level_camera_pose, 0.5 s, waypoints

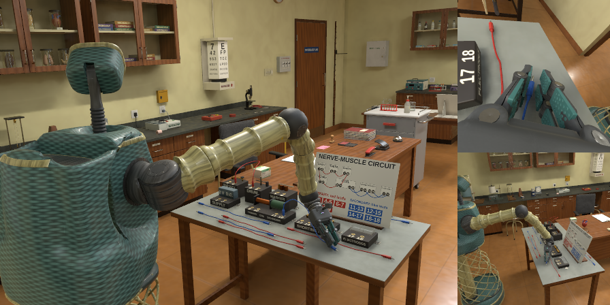R 404 777 1547, 30 59 -75, -93 1 -36, 18. Base. Camera 817, -1 24 97, 100 4 0
R601694637530559425407501464018 B500500500

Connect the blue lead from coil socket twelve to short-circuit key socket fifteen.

R601697636529560426407501464018
